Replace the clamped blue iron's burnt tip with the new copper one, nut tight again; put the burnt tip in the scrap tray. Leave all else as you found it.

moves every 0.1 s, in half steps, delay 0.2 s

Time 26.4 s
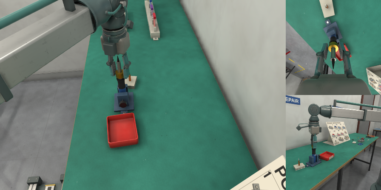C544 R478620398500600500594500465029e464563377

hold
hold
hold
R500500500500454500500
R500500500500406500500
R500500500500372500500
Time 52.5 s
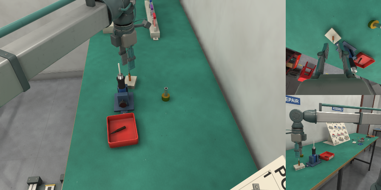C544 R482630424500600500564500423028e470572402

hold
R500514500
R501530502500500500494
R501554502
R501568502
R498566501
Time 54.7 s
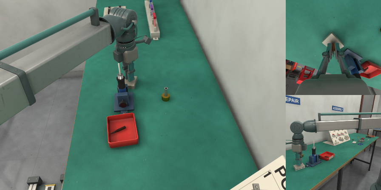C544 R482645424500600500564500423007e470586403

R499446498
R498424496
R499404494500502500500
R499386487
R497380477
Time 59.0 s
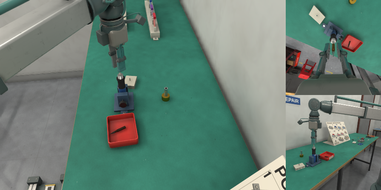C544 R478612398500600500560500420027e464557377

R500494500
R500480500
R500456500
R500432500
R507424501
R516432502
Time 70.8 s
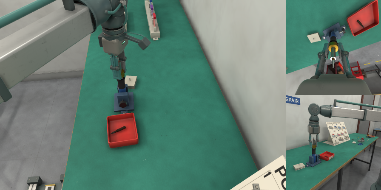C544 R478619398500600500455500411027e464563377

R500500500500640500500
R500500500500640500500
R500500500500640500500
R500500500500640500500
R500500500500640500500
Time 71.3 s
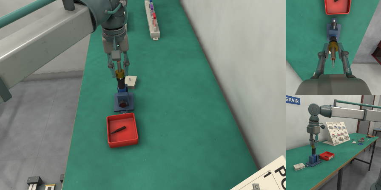C544 R478619398500600500400500494027e464563377

R500500500500640500500
R500500500500640500500
R500500500500640500500
R500500500500640500500
R500500500500640500500
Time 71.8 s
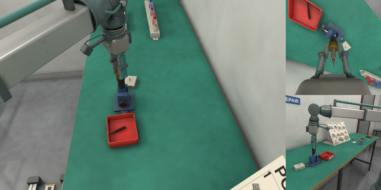C544 R478619398500600500445500583027e464563377

R500500500500640500500
R500500500500640500500
R500500500500640500500
R500500500500640500500
R500500500500640500500
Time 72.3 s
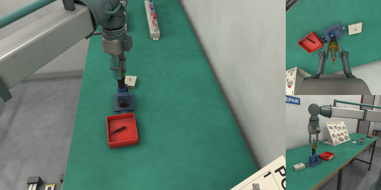C544 R478619398500600500545500590027e464563377

R500500500500640500500
R500500500500640500500
R500500500500632500510
R500500500500594500508
hold
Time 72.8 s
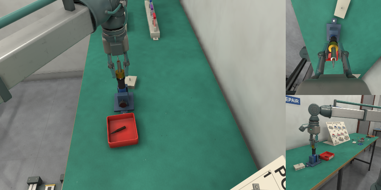C544 R478619398500600500600500506027e464563377

R500500500500516500500
R500500500500496500500
R500500500500454500500
R500500500500410500500
R500500500500376500500
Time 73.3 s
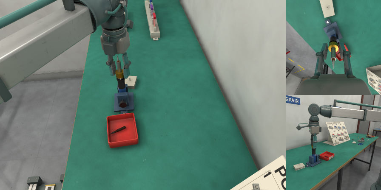C544 R478619398500600500594500466035e464563377

R500500500500364500500
R500500500500360500500
R500500500500360500500
R500500500500360500500
R500500500500360500500
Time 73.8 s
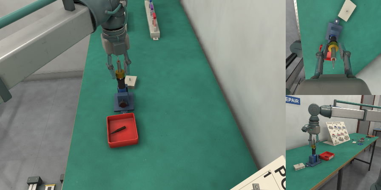C544 R478619398500600500588500547035e464563377

R500500500500360500500
R500500500500360500500
R500500500500362500500
R500500500500362500500
R500500500500360500500
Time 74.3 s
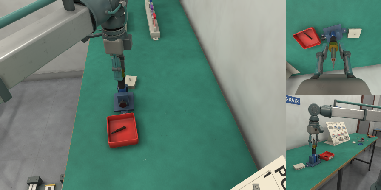C544 R478619398500600500503500600035e464563377

R500500500500360500500
R500500500500360500500
R500500500500360500500
R500500500500360500500
R500500500500360500500
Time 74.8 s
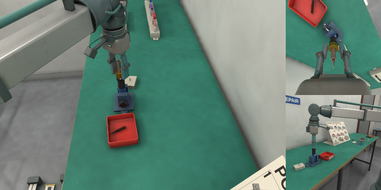C544 R478619398500600500416500554035e464563377

R500500500500360500500
R500500500500360500500
R500500500500360500500
R500500500500360500500
R500500500500360500500
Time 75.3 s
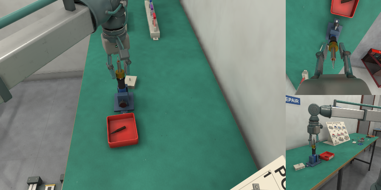C544 R478619398500600500411500454035e465563377

R500500500500360500500
R500500500502362499500
R500500500502362499500
R500500500500360500500
R500500500500368500500
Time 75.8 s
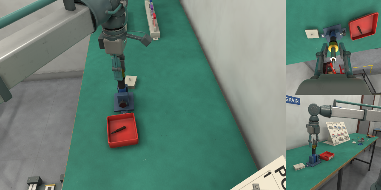C544 R478619398500600500496500400035e465563378

R500500500500406500500
hold
R500500500500484500500
R500500500500496500483
hold
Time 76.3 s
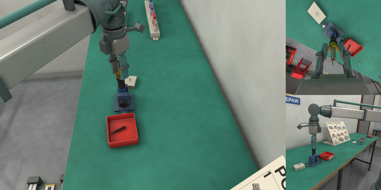C544 R478619398500600500570500428035e464563377

hold
hold
hold
hold
hold
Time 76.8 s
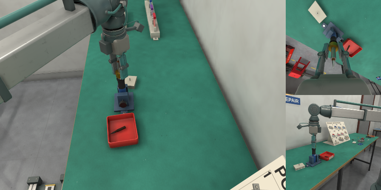C544 R478619398500600500571500430027e464563377

hold
R500500500500546500500
R500500500500594500500
R500500500500628500500
R500500500500636500500
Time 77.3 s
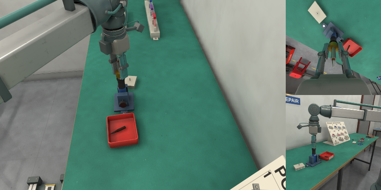C544 R478619398500600500567500426027e464563377

R500500500500638500500
R500500500500640500500
R500500500500640500500
R500500500500640500500
R500500500500640500500
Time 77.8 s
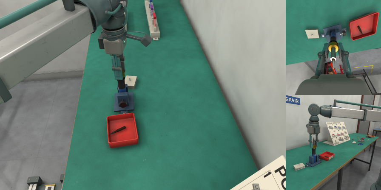C544 R478619398500600500474500403027e464563377

R500500500500640500500
R500500500500640500500
R500500500500640500500
R500500500500640500500
R500500500500640500500
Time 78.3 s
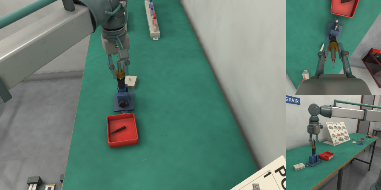C544 R478620398500600500404500474027e464563377

R500500500500640500500
R500500500500640500500
R500500500500640500500
R500500500500640500500
R500500500500640500500
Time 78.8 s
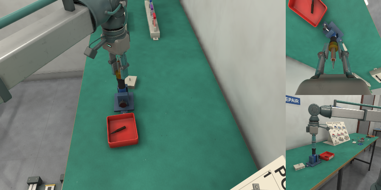C544 R478620398500600500429500570027e464563377

R500500500500640500500
R500500500500640500500
R500500500500640500500
R500500500500640500500
R500500500500640500500
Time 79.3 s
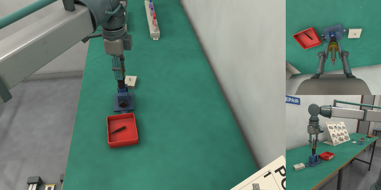C544 R478620398500600500525500597027e464563377

R500500500500640500500
R500500500500640500500
R500500500500640500500
R500500500500632500510
R500500500500594500508
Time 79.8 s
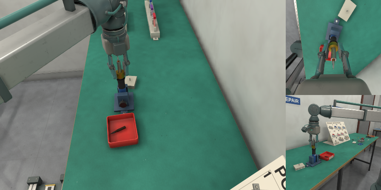C544 R478620398500600500596500527027e464563377

hold
hold
R500500500500504500500
hold
hold
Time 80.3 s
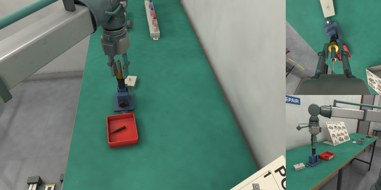C544 R478620398500600500594500466027e464563377

hold
hold
hold
R500500500500492500500
R500500500500454500500
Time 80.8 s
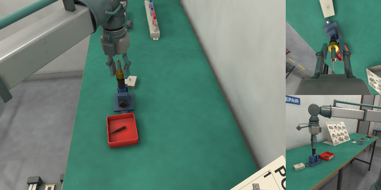C544 R478620398500600500594500465035e465563377

R500500500500410500500
R500500500500376500500
R500500500500364500500
R500500500500360500500
R500500500500360500500
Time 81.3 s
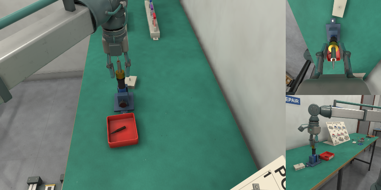C544 R478620398500600500598500517035e464563377

R500500500500360500500
R500500500500360500500
R500500500500360500500
R500500500500360500500
R500500500500362500500
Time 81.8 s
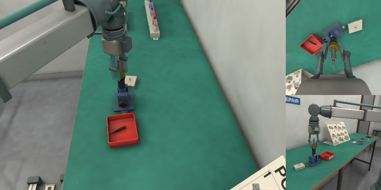C544 R478620398500600500534500594035e464563377

R500500500500362500500
R500500500500360500500
R500500500500360500500
R500500500500360500500
R500500500500360500500
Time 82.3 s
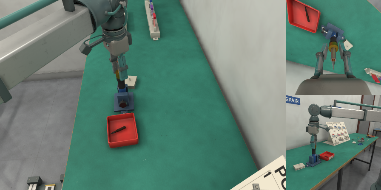C544 R478620398500600500436500577035e464563377

R500500500500360500500
R500500500500360500500
R500500500500360500500
R500500500500360500500
R500500500500360500500
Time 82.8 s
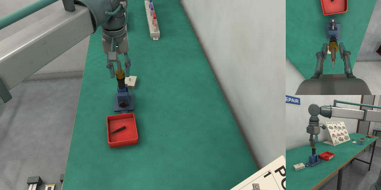C544 R478620398500600500401500483035e464563377

R500500500500360500500
R500500500500360500500
R500500500500360500500
R500500500500360500500
R500500500500362500500
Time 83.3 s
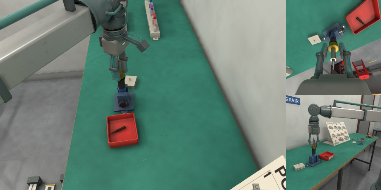C544 R478620398500600500465500406035e465563377

R500500500500362500500
R500500500502368499500
R500500500502406499500
R500500500500450500500
hold
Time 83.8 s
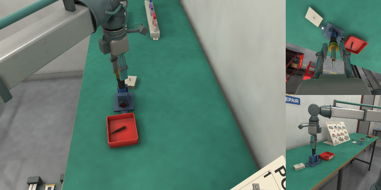C544 R478620398500600500561500421035e465563378

R500500500500496500482
hold
hold
hold
hold
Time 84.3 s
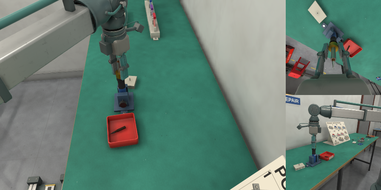C544 R478620398500600500571500430027e464563377

hold
hold
hold
R500500500500548500500
R500500500500594500500
R500500500500628500500
